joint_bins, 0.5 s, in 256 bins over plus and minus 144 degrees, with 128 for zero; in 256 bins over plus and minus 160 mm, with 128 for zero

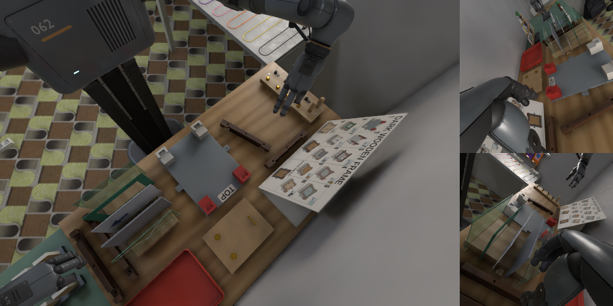R joints -3 57 14 108 98 -99 -71, 420 -394 205, 0 1 -100, 4 100 1, 42, tips 17 17 124, 26 75 124, 6 76 124, -13 40 66. L joints -1 52 15 119 89 -93 -46, 450 345 245, 1 0 -100, -35 94 -1, 96, tips 17 13 122, 29 -106 123, 6 -107 125, -13 -40 67. Torso joints 757. Base. Camera 604 -61 805, -23 26 -94, 67 74 4

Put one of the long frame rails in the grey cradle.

128 127 121 118 124 132 115 116 128 130 128 128 128 128 128 128 128 128 128 128 128 128 128 128 128 128 128 255 128 128 128 128 128 128 128 128 128 128 128 128 127 128 128 128
